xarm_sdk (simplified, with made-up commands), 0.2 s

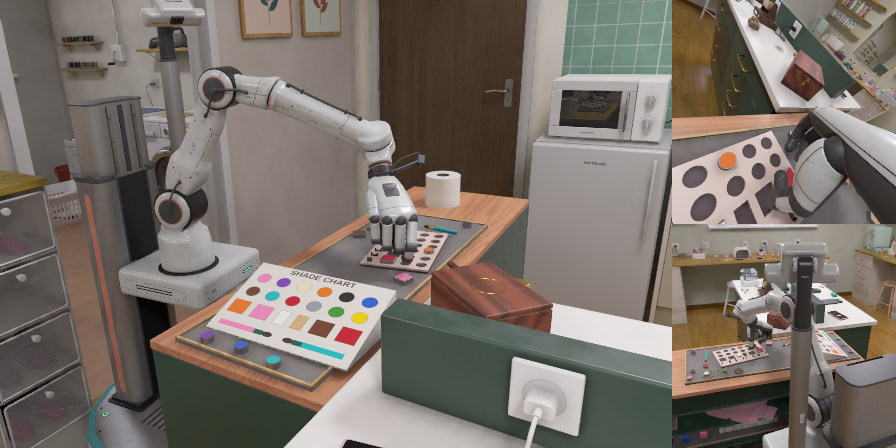R 696 24 31, 0 1 -100, 60 -80 0, 22, tips 23 36 154, 24 97 157, 9 62 105, -14 57 94, -30 56 85. Base. Camera 1099 -1121 535, -42 85 -33, 90 43 -4
arm.set_servo_cartesian([696.3, 23.7, 30.6, -179.8, -0.2, 37.0])
arm.set_gripper_position(137)
arm.move_thumb(23.5, 36.2, 154.5)
arm.move_index(23.7, 97.0, 156.7)
arm.move_middle(8.8, 61.7, 105.5)
arm.move_ring(-13.8, 57.3, 93.7)
arm.move_little(-30.3, 55.6, 84.9)
base.move(0.0, 0.0, 0.0)

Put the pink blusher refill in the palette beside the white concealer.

arm.set_servo_cartesian([706.3, -3.4, 31.6, -180.3, -0.2, 45.5])
arm.set_gripper_position(135)
arm.move_thumb(23.9, 36.8, 154.5)
arm.move_index(23.2, 96.9, 156.7)
arm.move_middle(8.8, 61.8, 105.7)
arm.move_ring(-13.9, 57.5, 93.8)
arm.move_little(-30.0, 55.5, 84.9)
